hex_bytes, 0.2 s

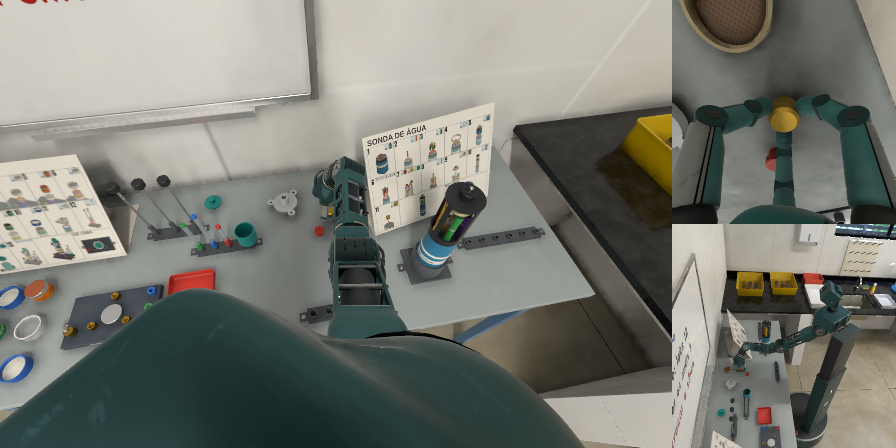R -19 752 534, 0 100 0, 69 0 -73, 30, tips 0 -23 153, 20 12 153, -20 12 153. Base. Head 43 57. Camera 1593, 0 84 54, 100 0 0

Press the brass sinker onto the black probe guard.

7FA8058047FF7FE84BE788007E28028138148017F5809801800800800800800
